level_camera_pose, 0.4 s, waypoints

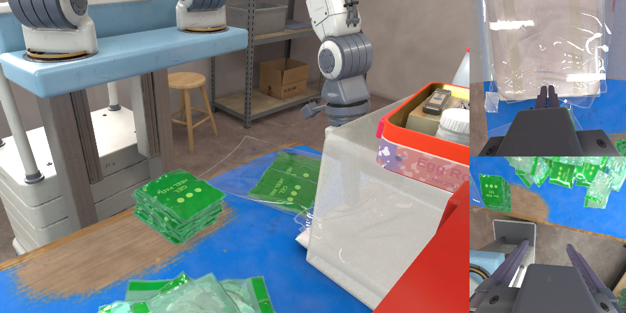R -354 111 404, 0 100 0, -67 0 -74, 80. L 214 375 521, 17 97 -17, -72 0 -69, 3. Camera 433, 1 49 87, 100 -1 0
R411528351500600500433500426080 L554594380517597483428500431003

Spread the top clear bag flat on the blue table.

L549585385515598484428500431000
